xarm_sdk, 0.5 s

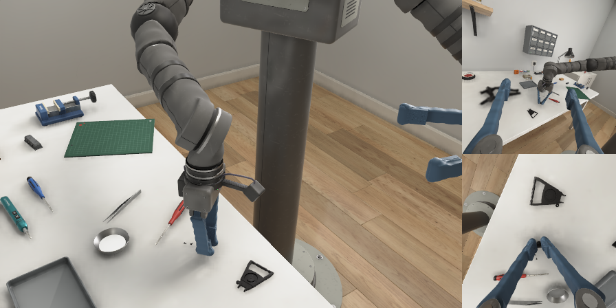R 565 129 778, 0 0 -100, 95 30 0, 9. L 467 432 1060, 51 -86 -7, -86 -51 4, 124. Camera 1062 500 1385, -70 -45 -55, -54 84 1
right.set_servo_cartesian([564.7, 129.1, 777.8, 179.8, 0.0, 107.5])
right.set_gripper_position(64)
left.set_servo_cartesian([466.9, 431.9, 1060.2, 147.8, -85.3, -27.0])
left.set_gripper_position(850)

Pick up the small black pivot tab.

right.set_servo_cartesian([564.4, 128.9, 790.3, 180.0, -0.1, 107.5])
right.set_gripper_position(35)
